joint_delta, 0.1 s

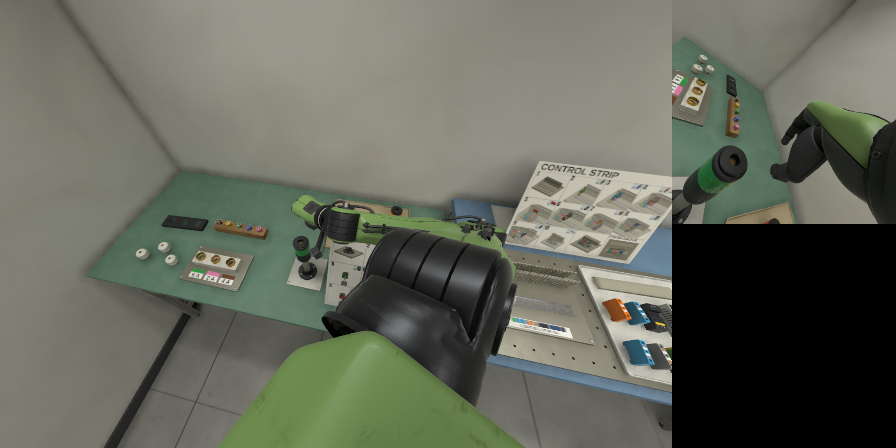R joints -24 51 136 -60 43, 420 -323 273, 32 -22 -92, 94 -2 34, 21, tips 15 21 124, 16 71 125, 6 44 75, -10 40 67. Torso joints 829. Base. Head -52 54. Camera 94 -58 814, 36 -46 -81, -79 -61 0

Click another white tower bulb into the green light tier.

R456626440643554499t499500500i499500500m500500500r500500500 E501500
